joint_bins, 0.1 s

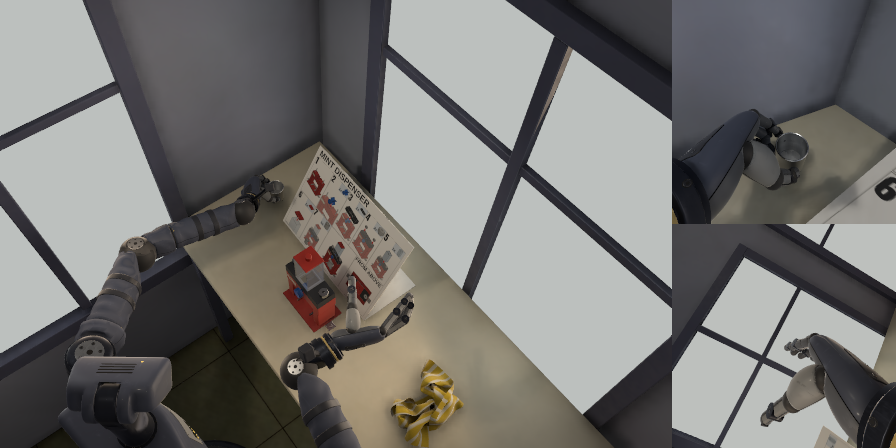R joints 139 51 -106 126 -152 85 7, 545 -203 552, 89 39 23, 40 -92 0, 96, tips 15 -12 123, 21 106 124, 4 106 125, -13 107 122, -28 104 102. L joints 76 39 -86 56 28 -50 123, 795 412 54, 62 -15 -77, -35 -93 -11, 29, tips 15 -15 124, 15 -75 125, 6 -44 70, -10 -40 62, -21 -39 56. Torso joints 667. Base. Camera 68 -523 1686, 40 36 -84, 67 -74 0

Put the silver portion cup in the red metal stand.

128 128 128 128 128 128 128 255 128 128 128 128 128 128 128 128 128 128 128 128 128 128 128 131 134 130 147 128 114 130 36 128 128 128 128 128 128 128 128 127 128 128 127 128 128 128 128 128 128 128
